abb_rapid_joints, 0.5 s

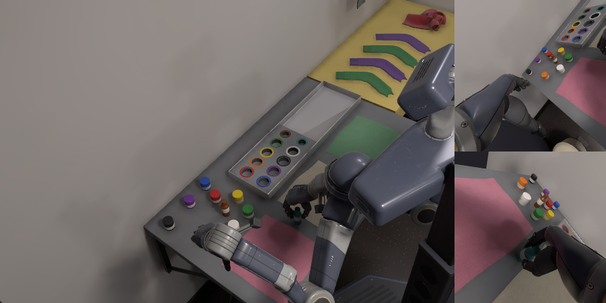R joints -90 27 34 88 -22 -74 9, 308 223 842, 0 0 -100, 72 69 0, 21, tips 15 28 124, 24 64 126, 7 63 125, -10 40 58, -22 41 53. L joints -60 -61 139 97 84 -108 -35, 196 561 1056, 0 0 -100, -100 0 0, 96, tips 15 12 123, 21 -106 124, 4 -106 125, -13 -107 122, -28 -104 102. Torso joints 581. Base. Camera -513 774 2207, 64 -26 -72, -47 -87 -11
T_ROB_R: MoveAbsJ [-89.9,27.5,33.7,87.8,-21.8,-73.9,9.4], vmax, fine, tool0;
T_ROB_R: g_MoveTo 20.7;
T_ROB_R: Set_thumb [15.3,27.7,124.3];
T_ROB_R: Set_index [24.3,64.1,125.6];
T_ROB_R: Set_middle [6.6,62.7,124.9];
T_ROB_R: Set_ring [-9.8,40.4,57.7];
T_ROB_R: Set_little [-21.6,40.6,52.5];
T_ROB_L: MoveAbsJ [-60.4,-61.2,138.8,96.5,84.5,-107.6,-35.1], vmax, fine, tool0;
T_ROB_L: g_MoveTo 96.0;
T_ROB_L: Set_thumb [15.0,12.0,123.1];
T_ROB_L: Set_index [21.1,-105.7,124.2];
T_ROB_L: Set_middle [4.0,-106.2,125.3];
T_ROB_L: Set_ring [-12.6,-106.9,121.6];
T_ROB_L: Set_little [-28.2,-104.4,102.2];
Set_torso [581.0];
Set_base [0.0,0.0,0.0];

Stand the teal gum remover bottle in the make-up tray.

T_ROB_R: MoveAbsJ [-89.3,29.5,32.9,89.8,-22.4,-77.6,8.2], vmax, fine, tool0;
T_ROB_R: g_MoveTo 5.8;
T_ROB_R: Set_thumb [17.3,41.2,120.8];
T_ROB_R: Set_index [22.4,56.7,123.6];
T_ROB_R: Set_middle [6.4,58.5,123.1];
T_ROB_R: Set_ring [-9.8,42.2,56.0];
T_ROB_R: Set_little [-21.6,41.7,51.2];
Set_base [0.0,-0.1,0.0];
